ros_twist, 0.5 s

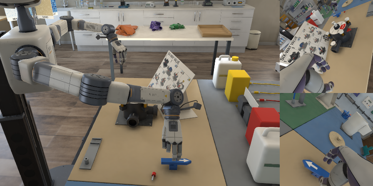R 616 -478 902, 0 1 -100, -24 -97 -1, 42, tips 15 18 124, 23 75 125, 6 76 125, -10 40 66, -22 39 60. L 482 291 1024, 0 0 -100, -57 82 0, 35, tips 15 -22 124, 23 -71 125, 7 -72 125, -10 -40 66, -21 -40 59. Base. Camera 358 -1137 1552, 16 87 -47, 98 -19 -2

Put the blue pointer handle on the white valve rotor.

right_twist: {linear: {x: 0.000, y: -0.002, z: -0.020}, angular: {x: -0.01, y: 0.00, z: -0.01}}
right_gripper: {position: 0.042}
right_thumb: {thumb_x: 0.000, thumb_y: 0.000, thumb_z: 0.000}
right_index: {index_x: 0.000, index_y: 0.000, index_z: 0.000}
right_middle: {middle_x: 0.000, middle_y: 0.000, middle_z: 0.000}
right_ring: {ring_x: 0.000, ring_y: 0.000, ring_z: 0.000}
right_little: {little_x: 0.000, little_y: 0.000, little_z: 0.000}
left_twist: {linear: {x: 0.000, y: 0.000, z: 0.000}, angular: {x: 0.00, y: 0.00, z: 0.00}}
left_gripper: {position: 0.035}
left_thumb: {thumb_x: 0.000, thumb_y: 0.000, thumb_z: 0.000}
left_index: {index_x: 0.000, index_y: 0.000, index_z: 0.000}
left_middle: {middle_x: 0.000, middle_y: 0.000, middle_z: 0.000}
left_ring: {ring_x: 0.000, ring_y: 0.000, ring_z: 0.000}
left_little: {little_x: 0.000, little_y: 0.000, little_z: 0.000}
cmd_vel: {linear: {x: 0.000, y: 0.000}, angular: {z: 0.000}}
